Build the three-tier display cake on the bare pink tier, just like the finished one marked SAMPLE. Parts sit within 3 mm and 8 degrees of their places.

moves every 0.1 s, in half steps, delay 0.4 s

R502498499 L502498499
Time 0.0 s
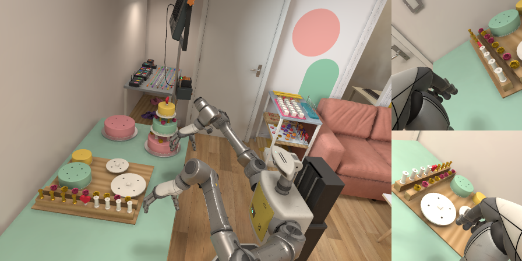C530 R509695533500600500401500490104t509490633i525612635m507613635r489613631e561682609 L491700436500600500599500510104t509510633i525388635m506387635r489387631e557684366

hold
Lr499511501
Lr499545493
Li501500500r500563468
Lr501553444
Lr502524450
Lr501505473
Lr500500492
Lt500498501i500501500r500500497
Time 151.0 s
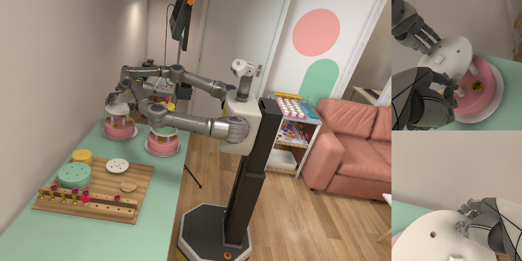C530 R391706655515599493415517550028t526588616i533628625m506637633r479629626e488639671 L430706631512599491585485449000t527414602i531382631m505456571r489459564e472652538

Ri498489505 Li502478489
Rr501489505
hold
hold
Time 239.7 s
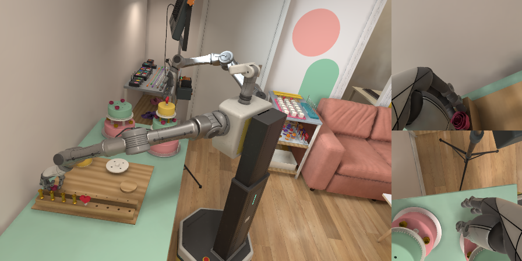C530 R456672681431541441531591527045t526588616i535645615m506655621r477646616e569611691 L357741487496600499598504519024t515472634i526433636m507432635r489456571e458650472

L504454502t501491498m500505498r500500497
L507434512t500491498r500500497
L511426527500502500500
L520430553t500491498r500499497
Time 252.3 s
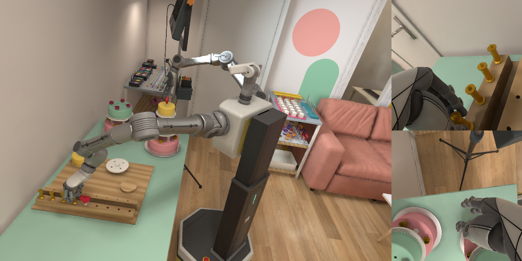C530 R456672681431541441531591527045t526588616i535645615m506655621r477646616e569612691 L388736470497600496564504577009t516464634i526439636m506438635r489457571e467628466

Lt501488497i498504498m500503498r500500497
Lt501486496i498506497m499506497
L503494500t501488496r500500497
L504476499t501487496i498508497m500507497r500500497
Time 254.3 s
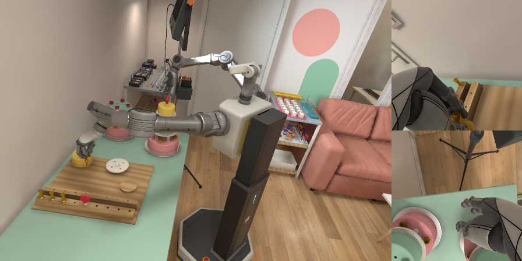C530 R456672681431541441531591527045t526588616i535645615m506655621r477646616e569612691 L389706519497600497574505567005t516462634i526442636m507441635r489453560e461629472

L504468613500510500500t501487496
L504468613500510500500t501487496
L505468614500510500500t501487496
L504468613501508502500t501487496
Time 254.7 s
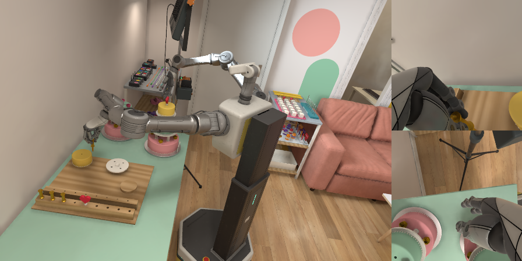C530 R456672682431541441531591527045t526588616i535645615m506655621r477646616e569611691 L389699543496600497578505562005t516462634i526442636m507441635r489453560e452636483

L504468613501510502500t501487496
L504466613500510500500t501487496
L505466614500510500500t501487496
L505466614501510502500t501487496
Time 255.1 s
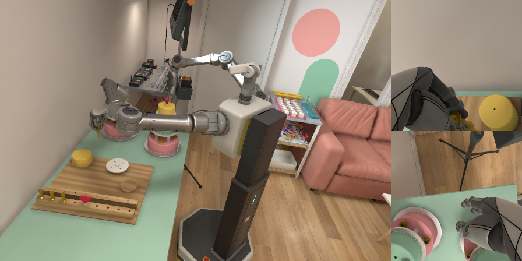C530 R456672682431541441531591527045t526588616i535645615m506655621r477646616e569611691 L389693566497600497582504557005t516462634i526442636m507441635r489453560e444641500

L505468614501510502500t501487496e490484608
L504468613501510502500t501487496e497478608
L504466613501510502500t501487496
L505468611501510502500t501487496
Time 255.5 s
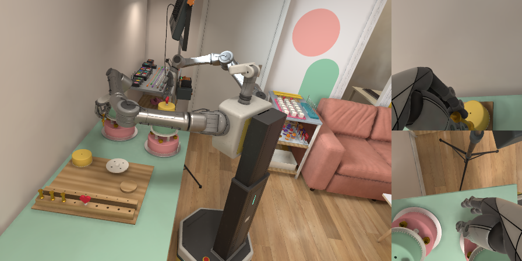C530 R456672682431541441531591527045t526588616i535645615m506655621r477646616e569611691 L389687590497600497586504551005t516462634i526442636m507441635r489453560e439642520

L504466613501510502500t501487496m500506497
L505472614501510502500t501487496
L504478616501510502500t501487496
L505494611501510502500t501487496
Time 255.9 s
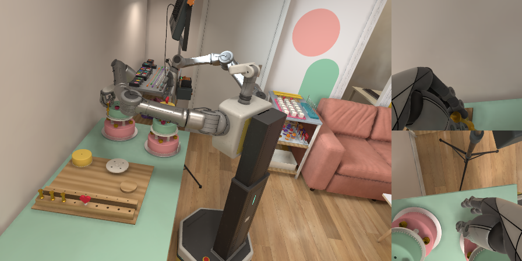C530 R456672682431541441531591527045t526588616i535645615m506655621r477646616e569611691 L389680613497600498589504545005t516462634i526442636m507441635r489453560e439638542

L505508604501510502500t501487496
L504526574t500487496
L501534540501504504500t500487496
L502526512t500487496
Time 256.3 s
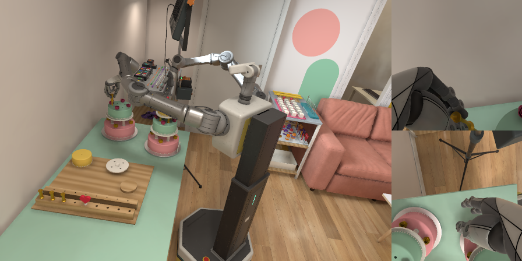C530 R456672682431541441531591527045t526588616i535645615m506655621r477646616e569611691 L389676637497600498592503538005t516462634i526442636m507441635r489453560e445635565

L502510499t500487496
Lt500487496
Lt500487496
L504500499t500487496
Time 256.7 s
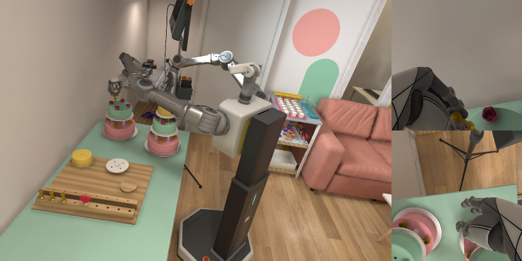C530 R456672682431541441531591527045t526588616i535645615m506655621r477646616e569611691 L389682648496600497593505535005t516462634i526442636m507441635r489453560e450637576

L503508497t500487496
L503518495t500487496
L502524493t500487496
L502528496t500487496
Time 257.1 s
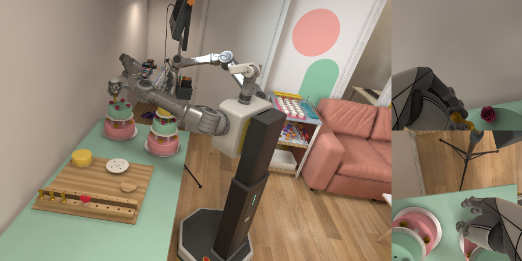C530 R456672682431541441531591527045t526588616i535645615m506655621r477646616e569611691 L389682648496600498593505535005t516462634i526442636m507441635r489453560e450638576

L502530499t500487496
L503532500t500487496
L504530499t500487496
L503526497t500490497i499505498m499505498
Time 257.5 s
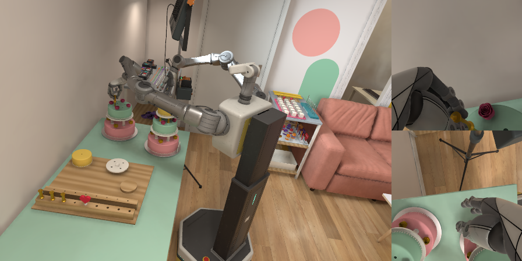C530 R456672682431541441531591527045t526588616i535645615m506655621r477646616e569611691 L389687647496600498593505535005t516462634i526442636m507441635r489453560e449640575

L503514497t500497499i500502499m500502499
L503504497t500501500i500499500m500499500
hold
Lt500501500i499499500m500499500
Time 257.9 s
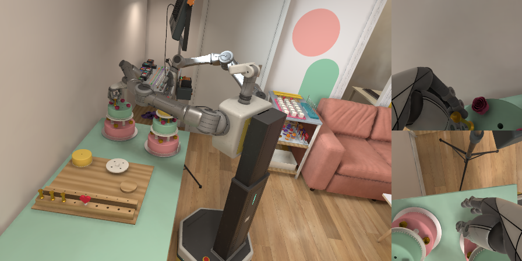C530 R456672682431541441531591527045t526588616i535645615m506655621r477646616e569611691 L389694648496600498593505535005t516462634i526442636m507441635r489453560e449644575

Lt500501500i500499500m500499500
Lt500503500i500497500m500497500
Lt499506500i500491500m500491500r500501503
Lt499509500i499488499m500488500r500503506
Lr500503507
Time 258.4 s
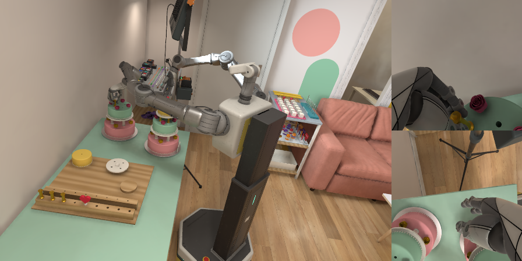C530 R456672682431541441531591527045t526588616i535645615m506655621r477646616e569611691 L389695648496600498593505535009t516464634i526440636m507439635r489453560e449644575

Lt499503500r500502507
Li500498500
L503494497t500499500r500500503
L503472497
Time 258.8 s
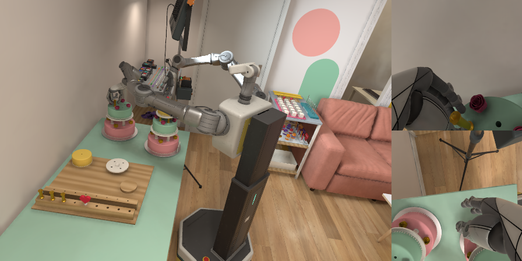C530 R456672682431541441531591527045t526588616i535645615m506655621r477646616e569611691 L389695648496600498593505535028t515472634i525429635m507428635r489456566e449644575

L502450490t500501500i500498500m500499500r500500501
L498434466502498499500t500501500
L494438435502496499500e478482448
L487464405500494500500
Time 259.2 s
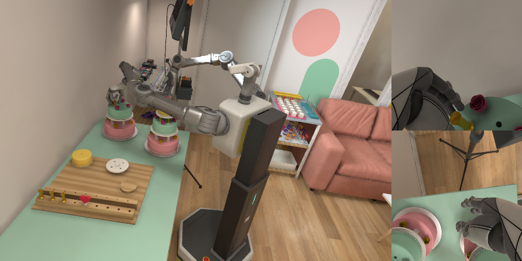C530 R456672682431541441531591527045t526588616i535645615m506655621r477646616e569611691 L389693647496600498593505535030t515472634i525427635m507427635r489457571e449643575

L485496389500494500500
L482516383499494498500
L485524383499494498500
L486526385499492498500
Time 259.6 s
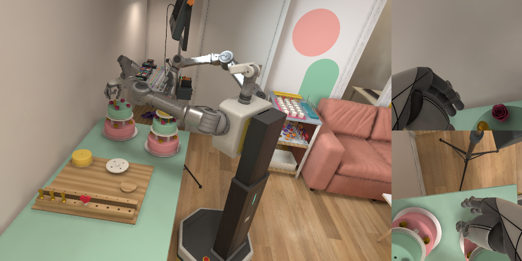C530 R456672682431541441531591527045t526588616i535645615m506655621r477646616e569611691 L387682636496600499593505537032t515473634i525425635m507426635r489457571e444639563

L486526385499492498500
L485524386499494498500
L485524386500494500500
L485524386500494500500
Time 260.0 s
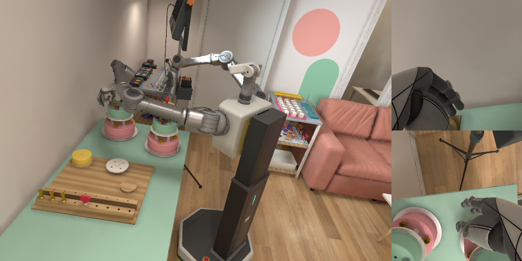C530 R456672681431541441531591527045t526588616i535645615m506655621r477646616e569611691 L383687613496600498591505542032t515473634i525425635m507426635r489457571e439641541

L485526386500492500500
L488526386499492498500
L488524386499494498500
L486524388500494500500
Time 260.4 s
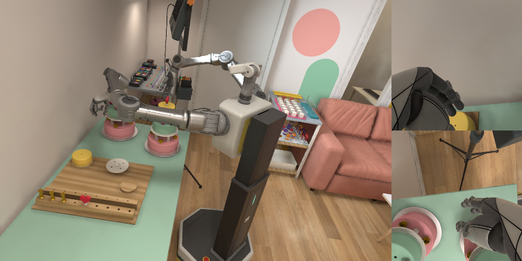C530 R456672681431541441531591527045t526588616i535645615m506655621r477646616e569611691 L380692589495600498589505546032t515473634i525425635m507426635r489457571e439642520

L485524386500494500500
L486524388500494500500
L486524388500492500500
L486524388500492500500
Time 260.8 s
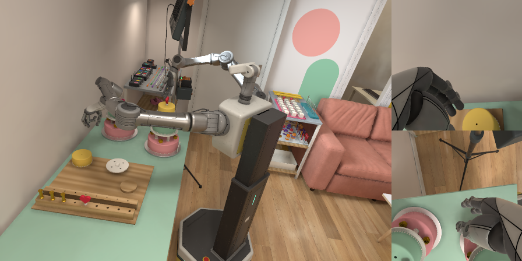C530 R456672681431541441531591527045t526588616i535645615m506655621r477646616e569611691 L376698566496600498587505550032t515473634i525425635m507426635r489457571e443641502

L485524386500494500500
L486524388500494500500
L486524388500494500500
L486524388500492500500
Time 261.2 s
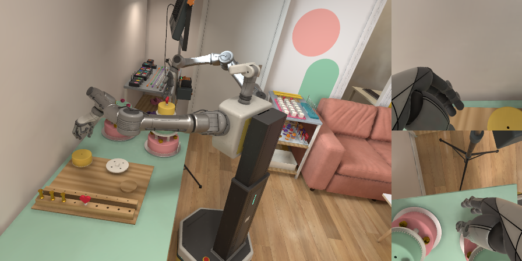C530 R456672681431541441531591527045t526588616i535645615m506655621r477646616e569611691 L373704542496600498584504554032t515473634i525425635m507426635r489457571e449638488

L485524386500492500500
L485524386500494500500
L486524385498494501500
L488524386498494501500
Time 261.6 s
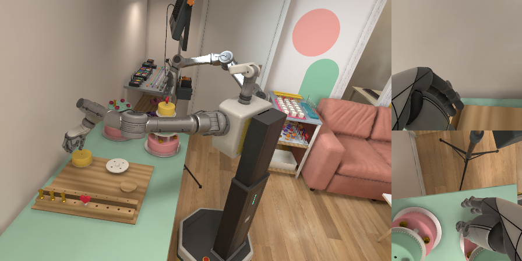C530 R456672681431541441531591527045t526588616i535645615m506655621r477646616e569611691 L369710519497600498582504558032t515473634i525425635m507426635r489457571e455635478

L486524388498494501500
L486524390501494502500
L487526398501494502500
L491528422498494501500
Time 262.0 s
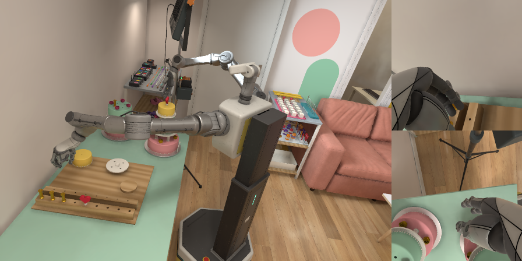C530 R456672681431541441531591527045t526588616i535645615m506655621r477646616e569611691 L366715495497600497579504561032t515473634i525425635m507426635r489457571e460633473

L497528451498496501500
L501518479
L502504493
hold
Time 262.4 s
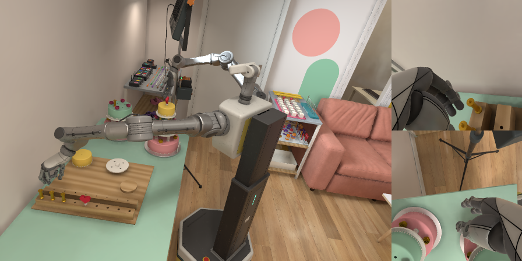C530 R456672681431541441531591527045t526588616i535645615m506655621r477646616e569611691 L363721475497600497576504564032t515473634i525425635m507426635r489457571e461635471

hold
hold
hold
hold
hold
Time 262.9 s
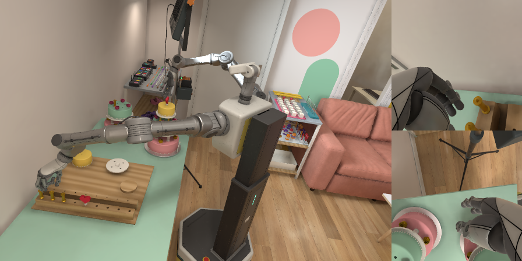C530 R456672681431541441531591527045t526588616i535645615m506655621r477646616e569611691 L363724472497600497576504565032t515473634i525425635m507426635r489457571e461636471

L504496502
hold
L503496500
hold
L503506500
L503522497
L502536496
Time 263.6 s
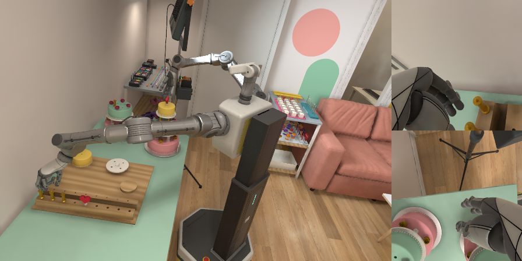C530 R456672681431541441531591527045t526588616i535645615m506655621r477646616e569611691 L363724472497600497576504565032t515473634i525425635m507426635r489457571e461636471

L503540497
L504538499
L503536500
L503526500
hold
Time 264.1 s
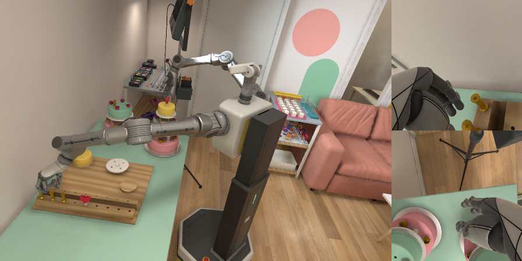C530 R456672681431541441531591527045t526588616i535645615m506655621r477646616e569611691 L362729472497600497576504565032t515473634i525425635m507426635r489457571e459640472

hold
hold
Lt501496500i500502500m500504500
Lt501495500i500504500m500505500
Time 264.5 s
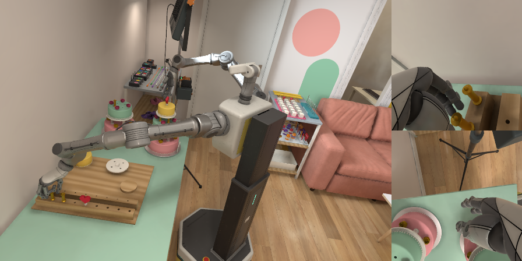C530 R456672681431541441531591527045t526588616i535645615m506655621r477646616e569611691 L362736472497600497576504565032t515473634i525425635m507426635r489457571e458643472

Lt501495500m500505500
Lt501496500i500504500m500505500
Lt501496500i500504500m500505500
Lt501496500m500505500
Lt501496500i500504500m500505500
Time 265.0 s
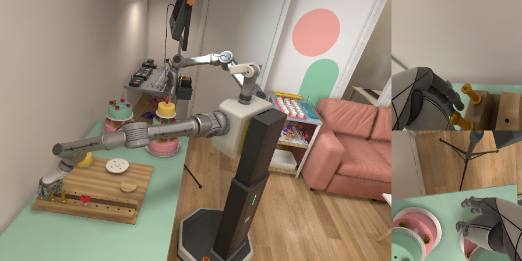C530 R456672681431541441531591527045t526588616i535645615m506655621r477646616e569611691 L362736472497600497576504565025t515469634i525428635m507430635r489457571e458643472

Lt501496500i500504500m500505500
Lt501496500i500504500m500505500
Lt500498500i500504500m500503500
Lt500501500i500504500m500500499
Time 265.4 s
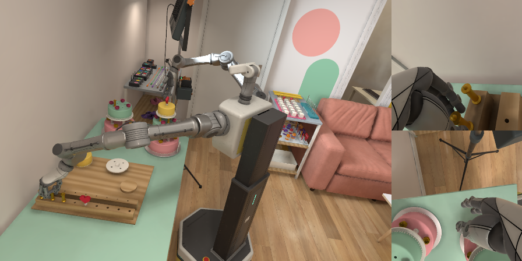C530 R456672681431541441531591527045t526588616i535645615m506655621r477646616e569611691 L362736472497600497576504565015t516465634i525432635m507436635r489457571e458643472

Li500504500
Li500504500
Li500505500
Lt501495499i500501500m500502500
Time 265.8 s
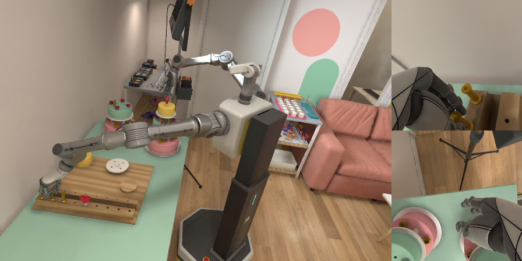C530 R456672681431541441531591527045t526588616i535645615m506655621r477646616e569611691 L362736472497600497576504565009t516463635i525437635m507439636r489457571e458643472

Lt501490498i499501499m500504499r500500498
Lt501492498m500503499r500500497
Lt501493498i499503498r500500497
L504486499t500493498m499504498r500500497
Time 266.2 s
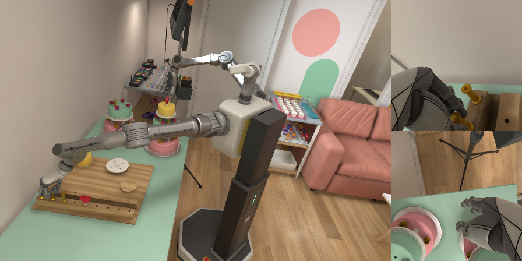C530 R456672681431541441531591527045t526588616i535645615m506655621r477646616e569611691 L362736472497600497576504565009t516464635i526441636m507438635r489457571e458643472

L504466499t500492498r500500497
L504444502t500492498r500500497
L504430505t500492497r500500497
L508426522500502500500t500492497r500499497
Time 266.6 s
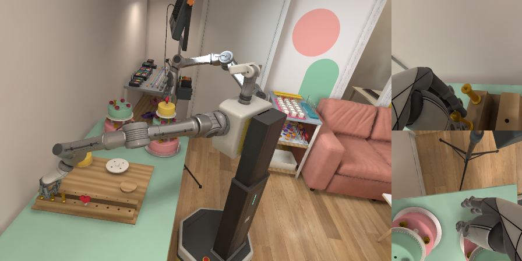C530 R456672681431541441531591527045t526588616i535645615m506655621r477646616e569611691 L362736472497600497576504565007t517462634i525439635m507439635r489457568e458643472

L513428551500504500500t500493498i500504499r500499497
L520438582500508500500t500492498
L524452599500510500500t500491497i499505498m500505497r500499498
L526464605502510499500t500489496m500506497
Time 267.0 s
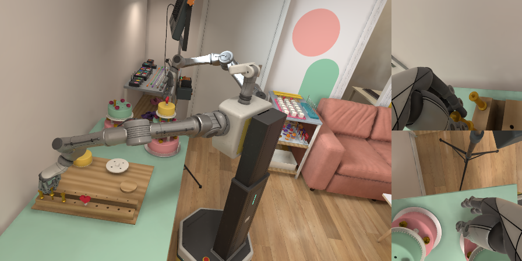C530 R456672681431541441531591527045t526588616i535645615m506655621r477646616e569611691 L363725472497600497576505565006t517461634i525440635m506439635r489457564e461636470

L526468608502510499500t500489496r500498499
L527470607502510499500t500489497
L526468608500510500500t500489497
L526468608500510500500t500491497m500505498
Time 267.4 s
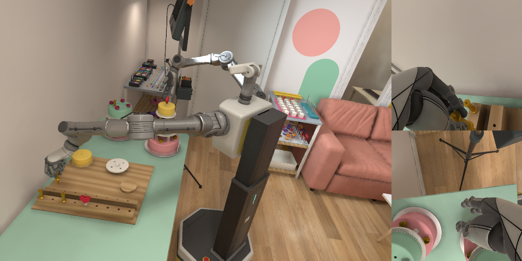C530 R456672682431541441531591527045t526588616i535645615m506655621r477646616e569612691 L366714490496600497579505561005t517461634i526440635m506439635r489455561e462631471

L527468609499510498500t499492497i499504499
L527468607499510498500t499493498i499503499m500504498
L527468609502510499500t499492498
L526468608502510499500t499493498
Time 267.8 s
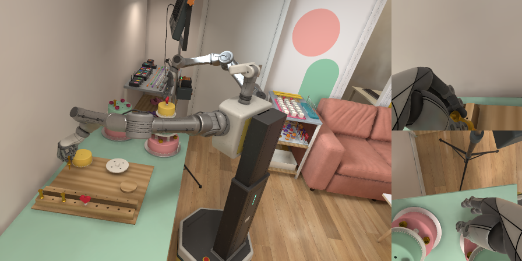C530 R456672681431541441531591527045t526588616i535645615m506655621r477646616e569611691 L371708512496600498583505555005t517461634i525440635m507439635r489453560e459632474

L527468607500510500500t499492497
L527468607500510500500t499493498
L526468608500510500500t499493498e465514565
L526468608500512500500t499493498
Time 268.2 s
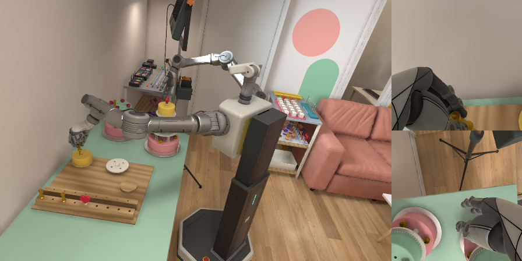C530 R456672682431541441531591527045t526588616i535645615m506655621r477646616e569611691 L376702534496600498587504549006t517461634i525440635m507439635r489453561e454635481

L527468607500512500500t499492498
L527468607500510500500t499492498
L527468607500510500500t499492498
L527468609500510500500t499493497
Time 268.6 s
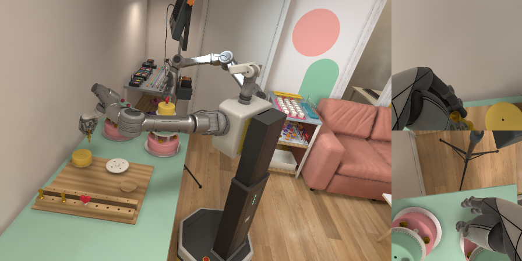C530 R456672681431541441531591527045t526588616i535645615m506655621r477646616e569611691 L380696556496600498590504542006t517462634i525440635m507439635r489453561e447638493

L526468608501510502500t499493497
L526466608501510502500t499493497
L527468607500510500500t498493498
L527468607500510500500t498493498
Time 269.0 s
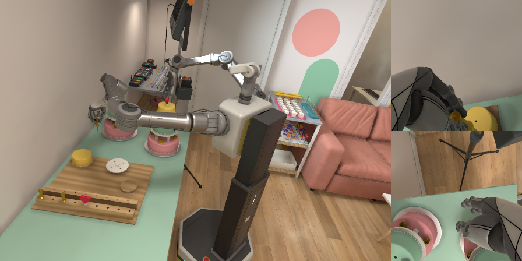C530 R456672681431541441531591527045t526588616i535645615m506655621r477646616e569611691 L385690578496600498593504535006t517461634i525440635m507439635r489453561e441640508

L527468607501510502500t498493498
L527468607501510502500t498492498
L527468607501510502500t498492498
L528472608501510502500t498492498
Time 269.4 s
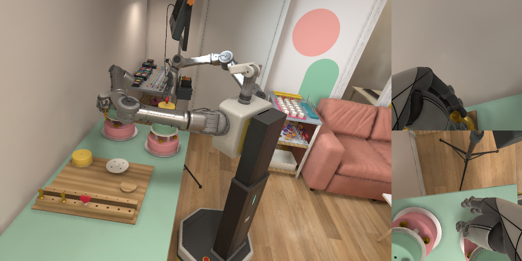C530 R456672681431541441531591527045t526588616i535645615m506655621r477646616e569611691 L390683601496600498596504529006t517462634i525440635m507439635r489453561e439640527

L528478608501512502500t498492497
L530486610500512500500t498491497m500505498
L527492609501510502500t498489497i499504499
L526500608501510502500t498489497
